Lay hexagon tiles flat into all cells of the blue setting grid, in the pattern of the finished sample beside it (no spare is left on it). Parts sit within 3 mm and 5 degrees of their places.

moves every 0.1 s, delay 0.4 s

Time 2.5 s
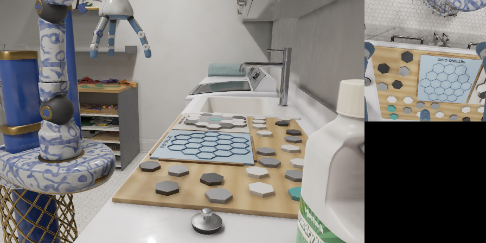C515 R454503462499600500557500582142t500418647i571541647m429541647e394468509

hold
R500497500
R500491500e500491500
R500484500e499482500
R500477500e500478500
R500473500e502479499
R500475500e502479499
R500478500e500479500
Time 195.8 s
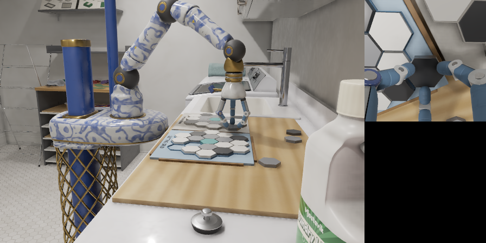C515 R537565509501600501593499536037t500475645i524513646m477513646e484463557

R457500467t500518492i475486487m524487487
R458500467t500519491i474486485m525486486
R459500468500501501500t500516493i477487488m522488489
R461500470t500512495i482490491m517491492
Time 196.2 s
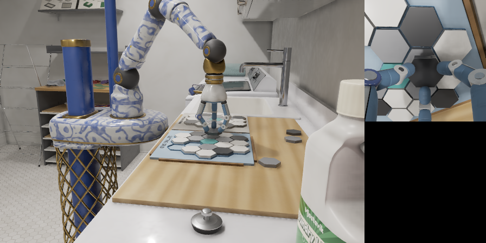C515 R519565495501600500594499535037t500475645i524513646m477513646e477460551

R465500474
R476502482
R485503488t500515494i479488490m520489490
R494502494t500517492i477487487m522488488
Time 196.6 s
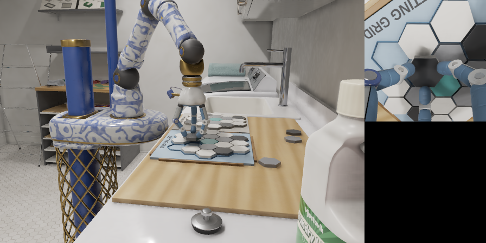C515 R501565481501600501594499534037t500475645i524513646m477513646e471460545

R498501499t500519491i474486485m525486486
R500500501t500513495i481489491m518490492
Rt500515494i479488490m520489490
Rt500513495i482490491m517491492
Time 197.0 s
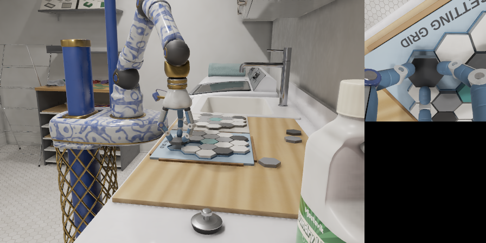C515 R493566476500600501594499534037t500475645i524513646m477513646e469461541

R500501500
R500502500
R500505500
R500506500
R500505500
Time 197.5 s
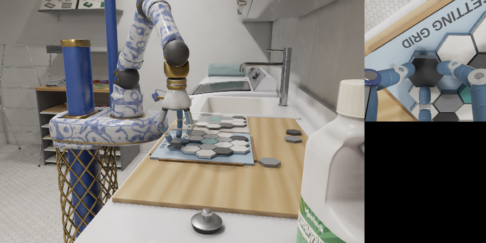C515 R493566476500600500594500534037t500475646i524513646m477513646e469461541

R500503500t500512495
Rt500508497i487493494m512494495
Rt500499500i497499499m503499499
Rt500493501i504503500m496503500
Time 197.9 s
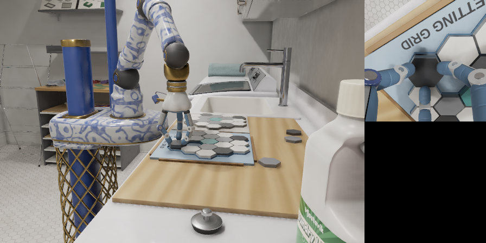C515 R493568476500600500594500534037t500475646i524513646m477513646e469462541

Rt500491501i505504501m495504501
Ri506504501m494504501
Rt500497500i503502500
Rm499501500
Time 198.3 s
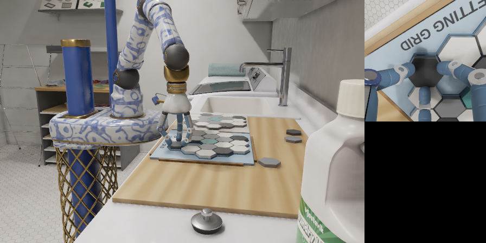C515 R493569476500600500594500534037t500475646i524513646m477513646e469462540

hold
hold
R500496501
R501491501e502497505
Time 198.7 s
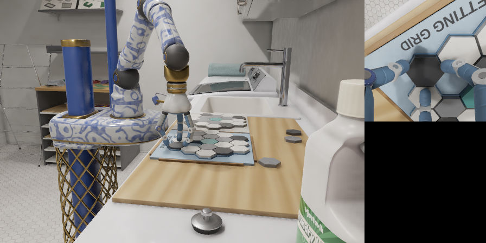C515 R493569476500600500594500534051t500467646i529517646m471517647e469462541

R506486501e503497507
R514484502
R526488504
R538494505
R548499506
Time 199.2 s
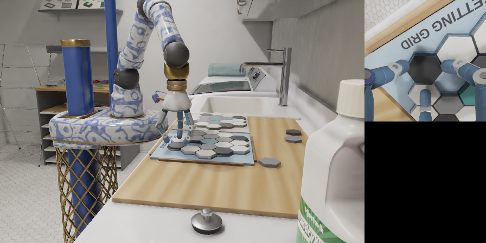C515 R494565476500600500594500534051t500467646i529517646m471517647e470461542

R553500507
R555500508500501500500
R554500508
R555500508
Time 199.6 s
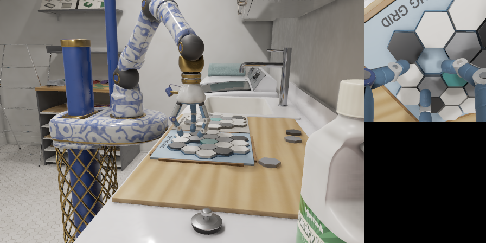C515 R509562478500600500594500534051t500467646i529517646m471517647e476464543

R555500508
R555500508
R554500507
R550503507
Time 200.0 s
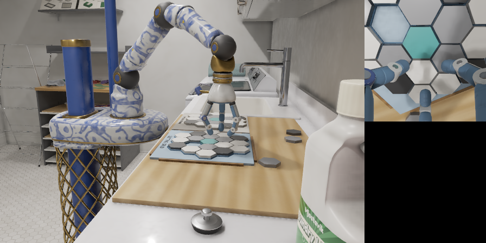C515 R533562481499600500594501533051t500467646i529517646m471517647e487472542

R544506506500501499500
R531508504
R519509502
R508505501
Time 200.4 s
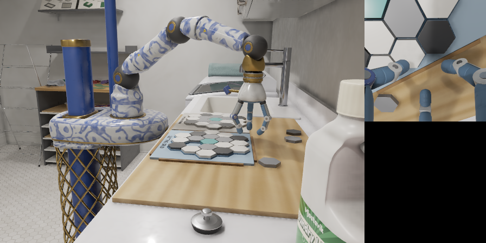C515 R556563484499600500594501533051t500467646i529517646m471517647e498487539

hold
R500499500
hold
hold
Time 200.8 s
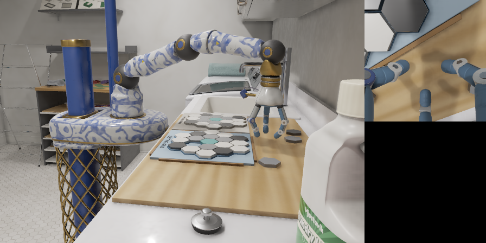C515 R566566485499600501595500532051t500467646i529517646m471517647e504499537

hold
hold
R500499499
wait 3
B500497500
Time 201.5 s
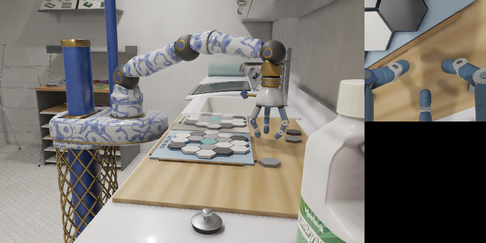C515 R566566485500600500595500532051t500467646i529517646m471517647e503499537

B500489500
B499478501
B498468502
B498460502
B498454502
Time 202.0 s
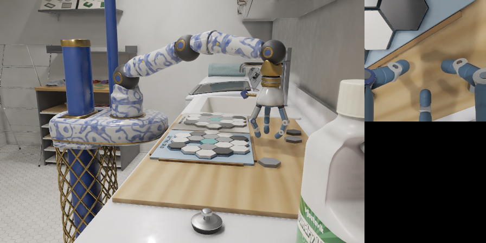C515 R565565483500600500595500532051t500467646i529517646m471517647e503499535

B499452502
B499453502
B498457501
B498463501
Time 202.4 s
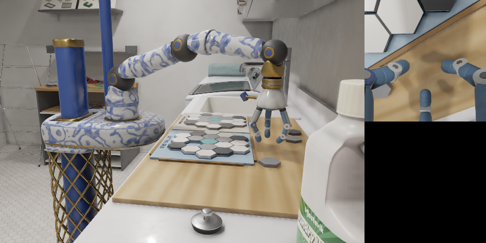C515 R562566468500600500594500533051t500467646i529517646m471517647e500499519

B499473501
B500483501
hold
hold
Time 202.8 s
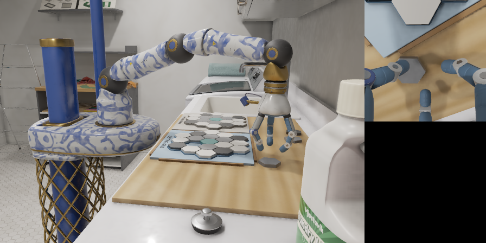C515 R558566449500600501594500533051t500467646i529517646m471517647e496499501

hold
hold
hold
hold
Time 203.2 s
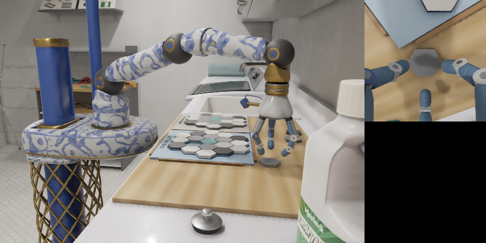C515 R558566446500600501594500533051t500467646i529517646m471517647e495499497

R498504501500501500500
R497509501500503500500
R497513501
R499515500t500502500i498499500m502498500
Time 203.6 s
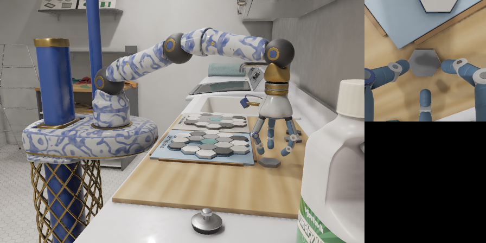C515 R558566446500600500594500533051t500467646i529517646m471517647e495499497

R500511499t500504500i496498500m504497500
R500506500t500504500
Rt500504500i496498500m504498500
Rt500501500i500499500m501500500
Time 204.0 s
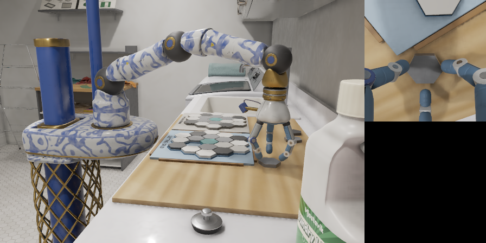C515 R557571446500600500595500531050t500467646i529517646m472517647e495498498

R500500500t500505498i494496498m508496497
R500499500
Rt500506499i493496498m508495498
Rt500504499i494497498m507496498
Rt500504499i493496498m507496498
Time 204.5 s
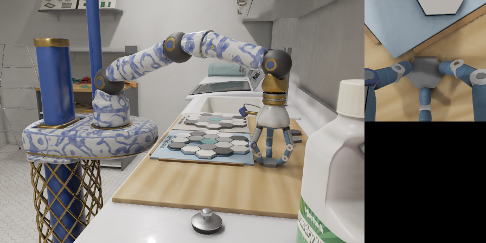C515 R557572446500600500595500531043t500471646i525515646m475515647e495498498

Rt500505498i492496497m508495497
Rt500506498i490495496m510495496
Rt500507498i489494496m511494496
Rt500508497i488494495m512494495
Rt500509497i487493495m513493495
R500499500i486493494m514492494
Rt500511496i485492493m515492493
R500497500i484491492m516491492
R500495500t500512495i483491492m517491492
R499493500t500513495m518490491
R494488503
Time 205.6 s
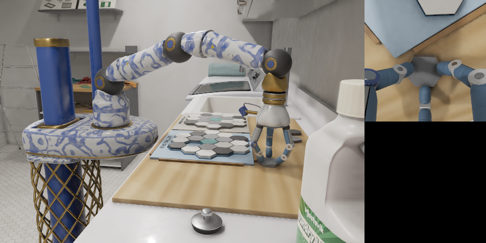C515 R557572446500600500595500531037t500474646i524513646m477513646e495498498

R488484507
R478485514500499500500t500514494i481490491m519490490
R468491520
R459495526
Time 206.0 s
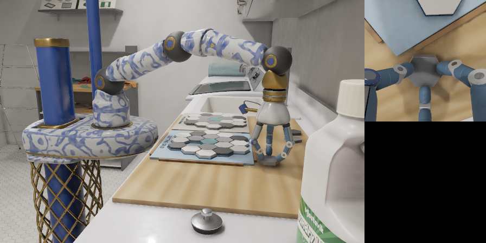C515 R556569446500600500595500531037t500474646i524513646m477513646e494495499

R454498529t500516493i479488489m521488488
R453499529500499501500t500518492i476487487m524487486
R453500530t500519491i475486486m525486485
R453500530
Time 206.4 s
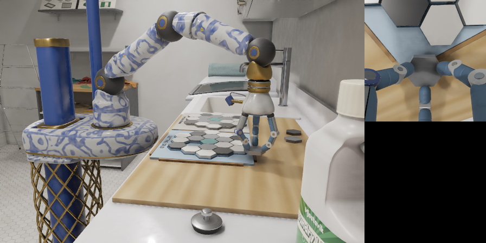C515 R543564455501600500595499532037t500474646i524513646m477513646e486476507

R454500529501499501500
R458500526
R463500523
R473502517
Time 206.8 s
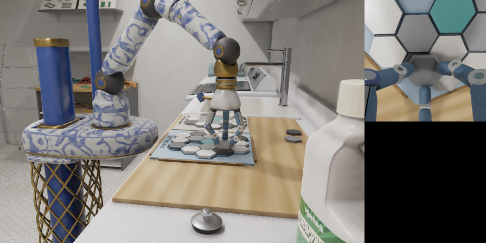C515 R523564468501600499594499533037t500474646i524513646m478513646e472460517

R484504511
R493503505
hold
hold
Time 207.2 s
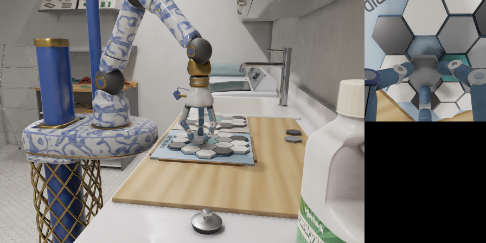C515 R508565478501600500594499534037t500474646i524513646m478513646e460453523

hold
R501500500
R501500501
R501501502
R501501502
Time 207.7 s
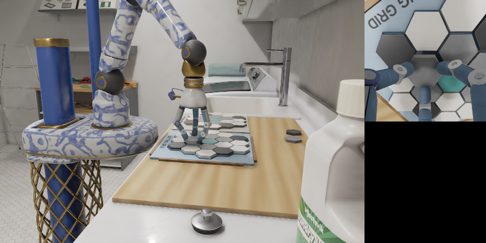C515 R506565479500600500594500534037t500474646i524513646m478513646e460452524

R501505501
R500508500
R500507500
R500504500t500519492m525486486
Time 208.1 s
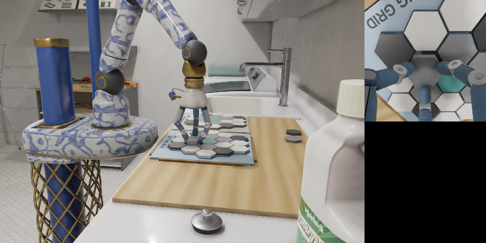C515 R506566480500600500594500534037t500474646i524513646m478513646e460452524

Rt500513495i482490491m518490491
R500500500t500502499i494497498m505498498
Rt500494500i504503500m495503500
Rt500493501i505504501m493504501
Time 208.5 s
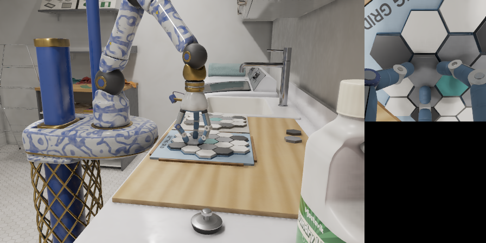C515 R506569480500600500594500534037t500474646i524513646m478513646e461453523

Rt500493501i506504501m493505501
Rt500497501m496503501
Ri501501500m499501500
hold
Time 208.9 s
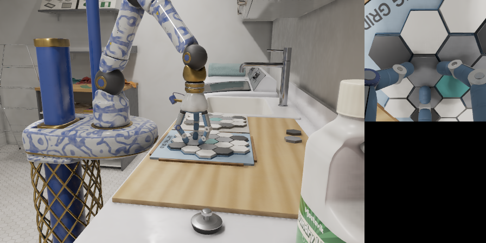C515 R506569480500600500594500534040t500471646i524514646m476513646e461453523

hold
R500495500
R499491501t500497500i503501500m498501500
R496487503500497500500t500492500i507504500m493504500
R493485507500493500500t500487500i512507500m488507500
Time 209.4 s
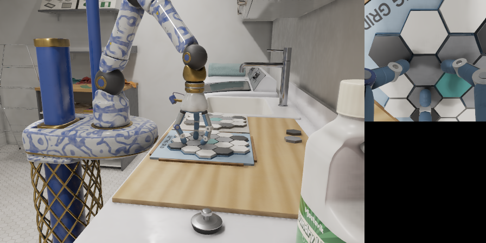C515 R506569480500600500594500534050t500467647i529517647m471517647e461453523

R486479513500490500500t500484500i515508500m485508500
R480473519500488500500t500483500i516509500m484509500
R475466524500488500500t500482500i516509500m484509500
R473462526500488501500t500482500i516509500m484509500
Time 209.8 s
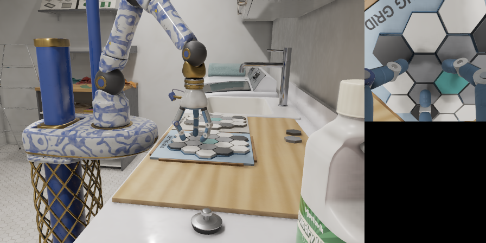C515 R506564481500600500593500537060t500462647i533519647m468519647e457451525

R474462525500488501500t500483500i516509500m484509500
R477466522501488501500t500482499i516509499m484509499
R483476516501490501500t500488500i512507499m488507499
R490486509501493501500t500493500
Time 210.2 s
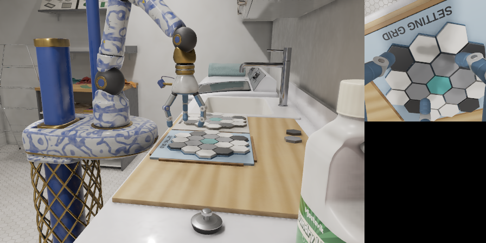C515 R497552490501600500585500552103t500440647i551529647m449529647e439446534

R496493504501496501500t500497500m497502500
hold
R500500500500500500500
hold
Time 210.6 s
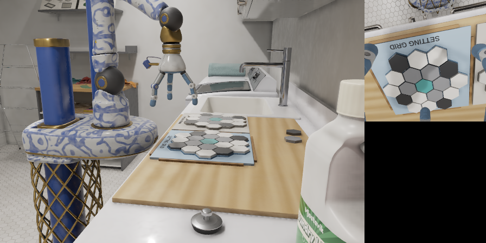C515 R488539498501600500576500565142t500420647i570540646m431540647e425445540

hold
hold
hold
hold
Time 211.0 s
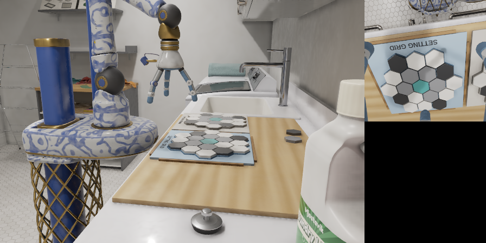C515 R488538499500600500574500567142t500418647i571541646m429541647e424445540

hold
hold
hold
hold
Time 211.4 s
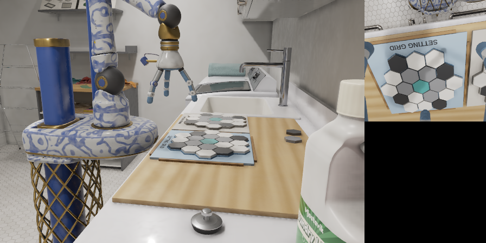C515 R488538499500600500574500567142t500418647i571541646m429541647e424445540

hold
hold
hold
hold
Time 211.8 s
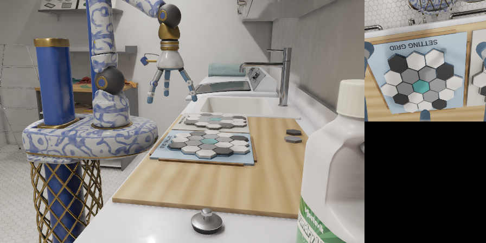C515 R488538499500600500574500567142t500418647i571541646m429541647e424445540

done
